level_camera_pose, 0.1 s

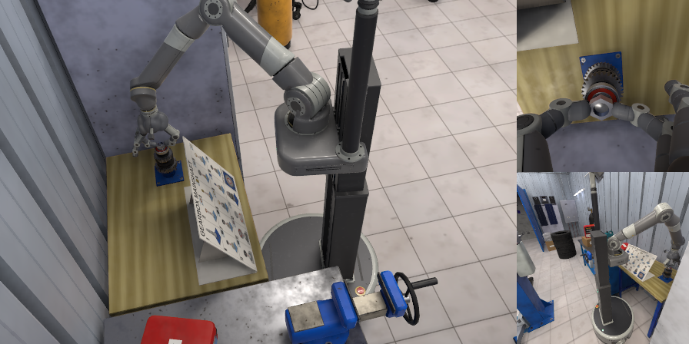R -458 1342 1311, 1 100 0, -100 1 -4, 25, tips 0 -28 158, 30 96 176, 0 21 160, -30 95 176. Base. Camera 1513, -4 76 65, 100 6 0
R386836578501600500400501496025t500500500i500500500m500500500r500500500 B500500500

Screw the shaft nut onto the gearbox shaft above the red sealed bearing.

R386836578501600500400501496010t500506498m500491496
